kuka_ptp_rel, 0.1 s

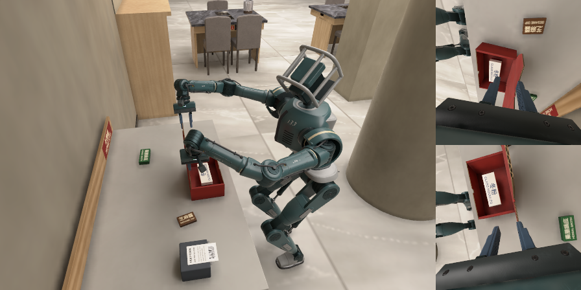R joints 100 26 -77 53 -75 99 -58, 592 -166 1030, -1 33 -94, 100 0 -1, 35. L joints 94 25 -65 53 96 -104 -58, 591 166 1034, -1 -36 -93, 100 -1 0, 35. Torso joints 305. Base. Camera 658 1036 1810, -15 -78 -61, -98 19 -1

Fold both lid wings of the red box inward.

R: PTP_REL {A1 0.39, A2 -2.36, A3 -0.25, A4 -4.57, A5 -0.37, A6 0.34, A7 -2.20}
L: PTP_REL {A1 0.86, A2 -2.21, A3 -0.40, A4 -4.54, A5 -0.90, A6 -0.12, A7 -2.41}
